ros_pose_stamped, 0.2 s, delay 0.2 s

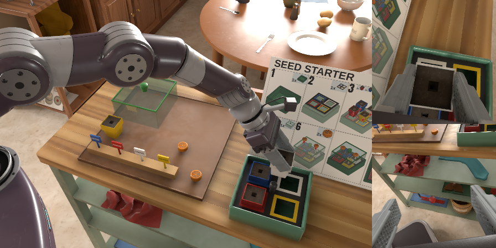R 290 -217 1024, 33 80 -50, 92 -40 -4, 94. L 681 89 983, 45 -45 -77, -70 -71 1, 50. Base. Camera 284 -286 1609, 25 66 -71, 92 -39 -4
right_pose: {position: {x: 0.2898, y: -0.2171, z: 1.0239}, orientation: {x: -0.730, y: -0.467, z: -0.408, w: 0.287}}
right_gripper: {position: 0.0940}
left_pose: {position: {x: 0.6809, y: 0.0889, z: 0.9833}, orientation: {x: 0.870, y: -0.355, z: 0.315, w: 0.133}}
left_gripper: {position: 0.0500}
base: {forward: 0.0000, left: 0.0000, turn_left: 0.000}

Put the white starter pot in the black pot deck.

right_pose: {position: {x: 0.2896, y: -0.2172, z: 1.0239}, orientation: {x: -0.730, y: -0.467, z: -0.408, w: 0.287}}
left_pose: {position: {x: 0.6994, y: 0.0712, z: 0.9681}, orientation: {x: 0.869, y: -0.356, z: 0.317, w: 0.131}}
left_gripper: {position: 0.0380}
base: {forward: 0.0001, left: 0.0000, turn_left: 0.000}
